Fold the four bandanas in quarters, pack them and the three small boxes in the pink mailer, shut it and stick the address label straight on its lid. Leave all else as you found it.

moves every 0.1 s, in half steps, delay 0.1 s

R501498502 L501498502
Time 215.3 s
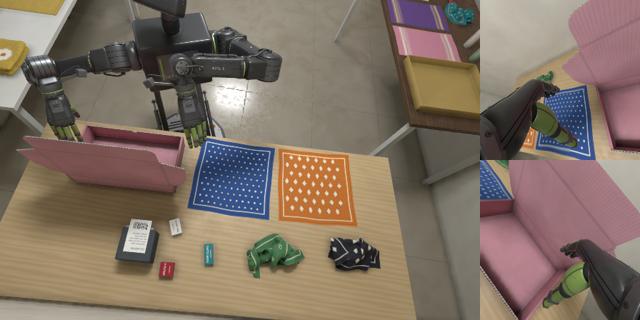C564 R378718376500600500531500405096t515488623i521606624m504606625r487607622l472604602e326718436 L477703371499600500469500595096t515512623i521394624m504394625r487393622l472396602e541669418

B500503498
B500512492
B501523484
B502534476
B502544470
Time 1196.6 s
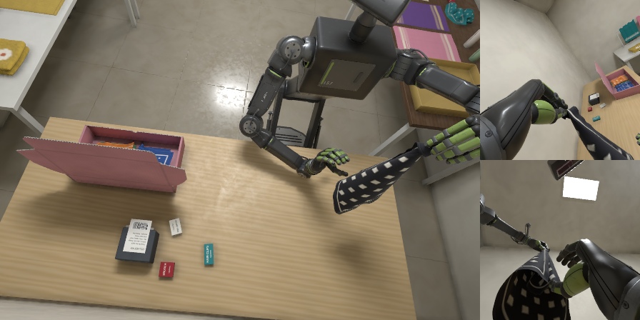C564 R611698341540440431470420552042t515518624i521575625m504575625r487576622l472578609e536733400 L623621320446583487581555520000t516456625i523447626m504452625r487453622l473451610e702644372

R512484484500496500500
R512482484
R510484485500498500500
R510484485500498500500
R511484487500498500500
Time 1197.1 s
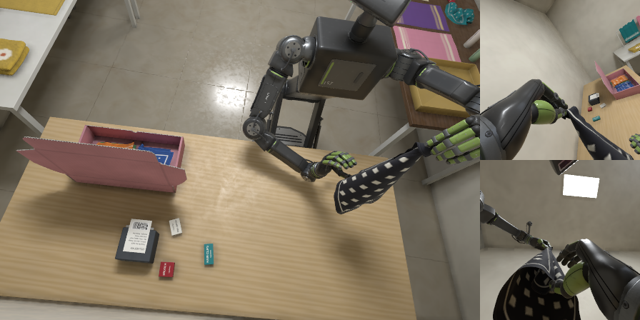C564 R615694336542440432468420551042t515518624i521575625m504575625r487576622l472578609e540730396 L623621320446583487581555520000t516456625i523447626m504452625r487453622l473451610e702644372

R510488490500498500500
R506492494
R501494497
hold
hold
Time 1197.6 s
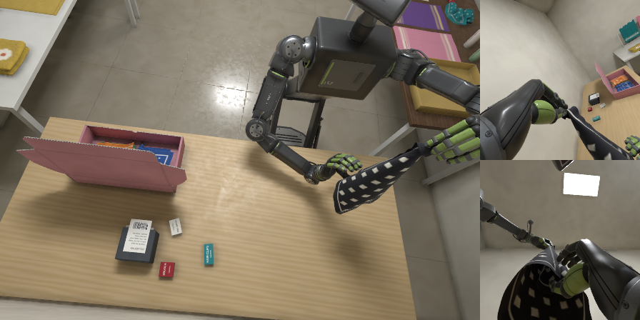C564 R617692334543440432468420550042t515518624i521575625m504575625r487576622l472578609e542730394 L623621320446583487581555520000t516456625i523447626m504452625r487453622l473451610e702644372

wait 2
Rt500506500i500496500m500495500r500495500l500495500
hold
Ri500496500m500495500r500494500l500495500
Rt500504500i500496500m500495500r500494500l500495500
Rt500504500i500496500m500495500r500494500l500495500
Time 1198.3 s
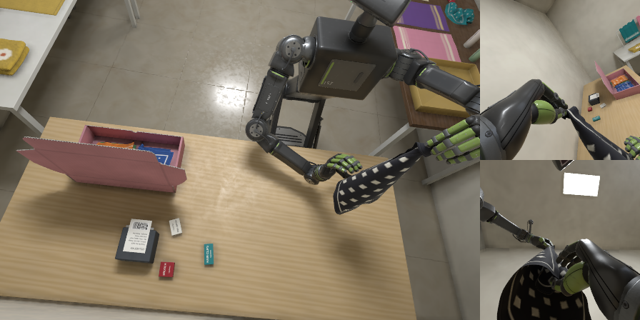C564 R617692334543440432468420550030t515525624i521570625m504569625r487569622l472572609e542730394 L623621320446583487581555520000t516456625i523447626m504452625r487453622l473451610e702644372

Rt500504500i500496500m500495500r500494500l500495500
Rt500504500i500496500m500495500r500494500l500495500
Rt500504500i500496500m500495500r500494500l501495500
Rt500504500i500496500m500495500r500494500l501495500
Rt500504500i500496500m500495500r500494500l500495500
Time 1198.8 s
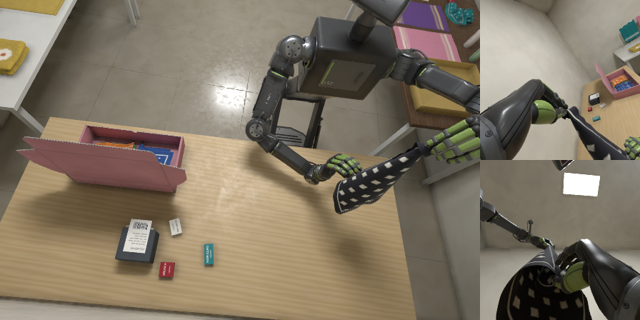C564 R617692334543440432468420550017t515531624i521564625m504561625r487559622l473564609e542730394 L623621320446583487581555520000t516456625i523447626m504452625r487453622l473451610e702644372

Rt500505500i500496500m500495500r500494500l500495500
Rt500505500i500496500m500495500r500494500l500495500
Rt500505500i500496500m500495500r500494500l500495500
Rt500505500i500496500m500494500r500494500l500495500
Rt499505500i500496500m500494500r500495499l500495500
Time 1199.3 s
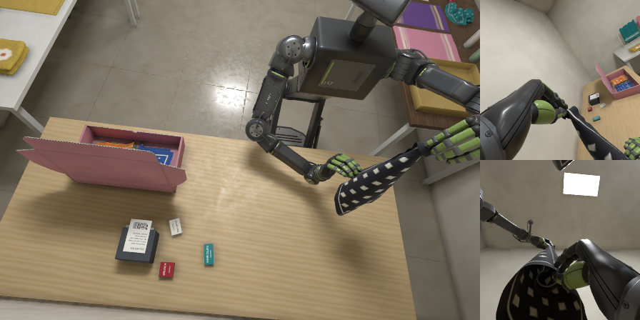C564 R617692334543440432468420550004t516537625i521558625m504554626r487551622l472556609e542730394 L623621320446583487581555520000t516456625i523447626m504452625r487453622l473451610e702644372

Rt499505500i500495500m500494500l500495500
Rt500506500i500495500m500495500l500495500
Rt500506500i500495500
Rt500507499i500494499
Rt500504498i500493498
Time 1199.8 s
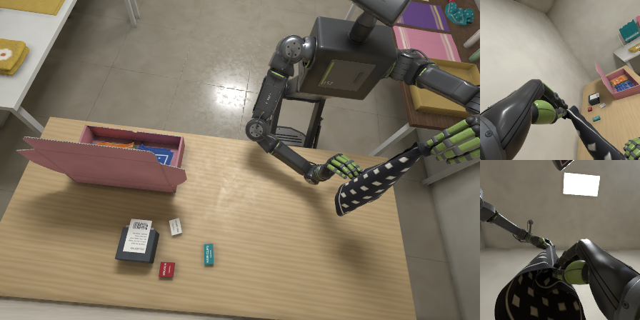C564 R617692334543440432468420550000t515541626i521554626m503549627r487547621l472549609e542730394 L623621320446583487581555520000t516456625i523447626m504452625r487453622l473451610e702644372

Rt500508497m501497498
Rt500515495i499491497m501495497
Rt501521493i498489496m501494496
Rt501522493i498488496
hold
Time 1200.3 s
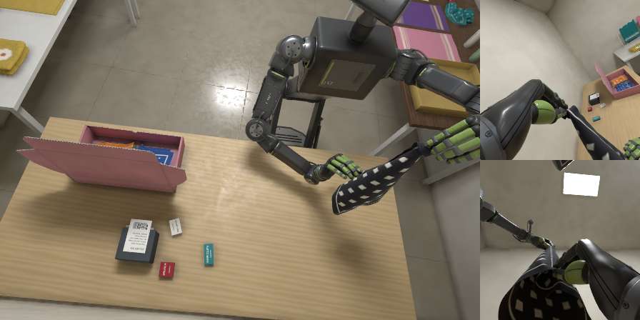C564 R617692334543440432468420550000t515542626i521553626m504548626r487547621l472549609e542730394 L623621320446583487581555520000t516456625i523447626m504452625r487453622l473451610e702644372

hold
Rt501521492i499487495
hold
hold
hold
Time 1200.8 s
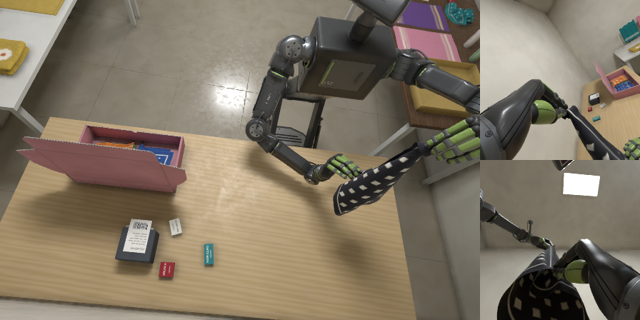C564 R617692334543440432468420551000t515543625i521553626m504548626r487547621l472549609e542730394 L623621320446583487581555520000t516456625i523447626m504452625r487453622l473451610e702644372

hold
hold
hold
hold
hold
